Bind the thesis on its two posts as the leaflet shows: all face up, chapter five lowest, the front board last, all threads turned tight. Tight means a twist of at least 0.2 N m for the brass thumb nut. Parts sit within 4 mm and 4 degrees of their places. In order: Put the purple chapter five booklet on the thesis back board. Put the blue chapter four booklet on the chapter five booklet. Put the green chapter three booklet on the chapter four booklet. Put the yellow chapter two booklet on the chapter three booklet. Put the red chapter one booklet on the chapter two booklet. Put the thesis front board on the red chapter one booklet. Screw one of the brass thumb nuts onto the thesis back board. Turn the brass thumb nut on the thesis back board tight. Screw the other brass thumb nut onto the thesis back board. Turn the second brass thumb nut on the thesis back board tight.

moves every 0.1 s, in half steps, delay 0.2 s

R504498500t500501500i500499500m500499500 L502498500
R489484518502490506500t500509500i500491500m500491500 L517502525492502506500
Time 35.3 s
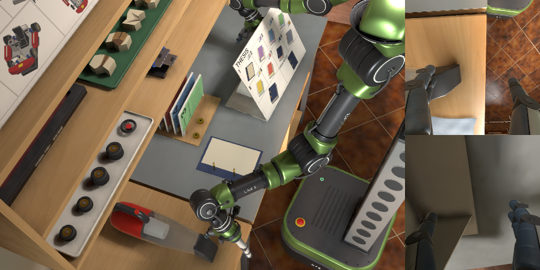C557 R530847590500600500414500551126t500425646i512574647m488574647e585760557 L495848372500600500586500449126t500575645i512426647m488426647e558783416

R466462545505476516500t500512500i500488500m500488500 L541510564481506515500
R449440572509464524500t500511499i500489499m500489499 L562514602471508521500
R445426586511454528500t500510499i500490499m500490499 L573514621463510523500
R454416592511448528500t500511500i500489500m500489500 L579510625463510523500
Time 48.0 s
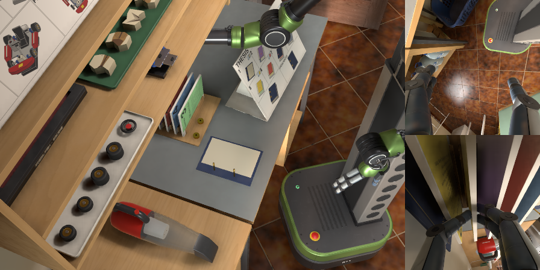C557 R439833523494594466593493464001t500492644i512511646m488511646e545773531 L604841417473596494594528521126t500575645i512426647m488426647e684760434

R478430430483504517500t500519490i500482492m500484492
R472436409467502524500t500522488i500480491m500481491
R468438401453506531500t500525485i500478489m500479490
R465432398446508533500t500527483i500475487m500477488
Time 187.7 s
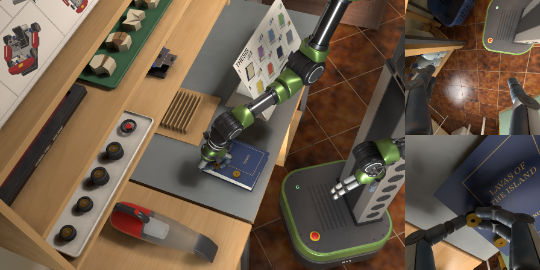C557 R487859449507600502593493536013t500483627i512513629m488514629e568792506 L604853417473596494594528521126t500575645i512426647m488426647e684771434

R505502504502640501500
R503502503503644503500
R503502503504646501500
R506502502503646500500
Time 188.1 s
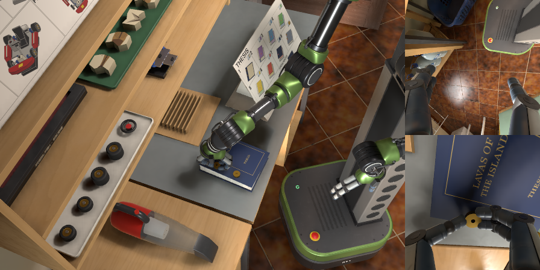C557 R487859449507600497594492468013t500483627i512513629m488514629e564788500 L604853417473596494594528521126t500575645i512426647m488426647e684771434

R506502502503646500500
R504502501503646500500
R504502501503646500500
R504502501501646498500
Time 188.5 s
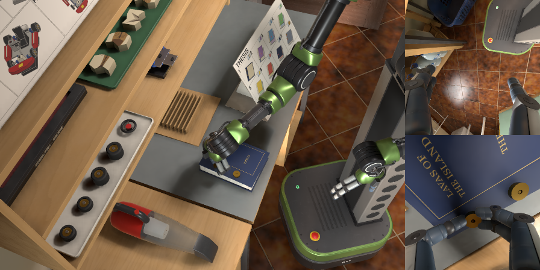C557 R487859449503600493540492409013t500483627i512513629m488514629e554780491 L604853417473596494594528521126t500575645i512426647m488426647e684771434

R504502501501646498500
R504500501501644498500
R504500501501644498500
R504502501500646497500
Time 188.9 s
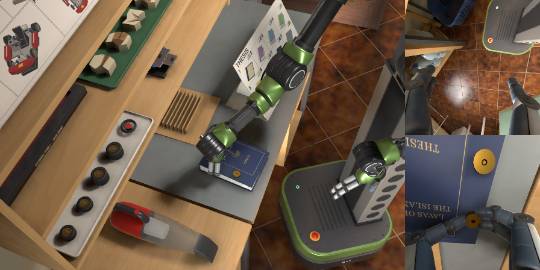C557 R487859449496600493459492409013t500483627i512512629m488514629e544771487 L604853417473596494594528521126t500575645i512426647m488426647e684771434

R504502501500646497500
R504502501498646499500
R504502501498646499500m500485491
R503502500498646499500
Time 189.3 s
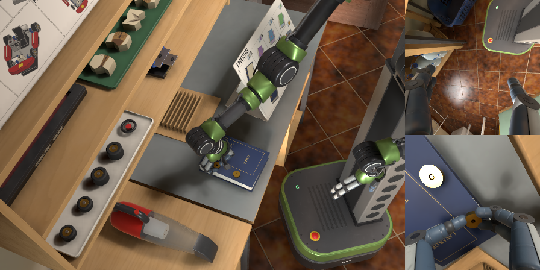C557 R487859449492600499405492469013t500483627i512513629m488514629e541771491 L604853417473596494594528521126t500575645i512426647m488426647e684771434

R503502500497646497500
R503502500497646500500
R503502500497646500500
R502502501497646500500
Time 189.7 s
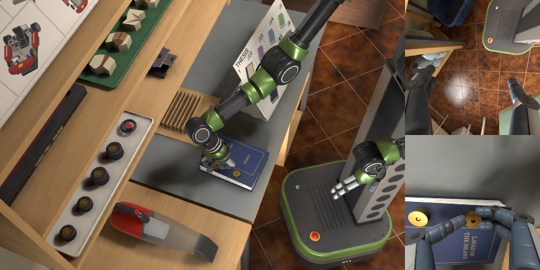C557 R487859449494600505414492550013t500483627i512513629m488514629e547780499 L604853417473596494594528521126t500575645i512426647m488426647e684771434

R502502501497646500500
R502502501499646502500
R503502503497646503500
R503502503497644503500
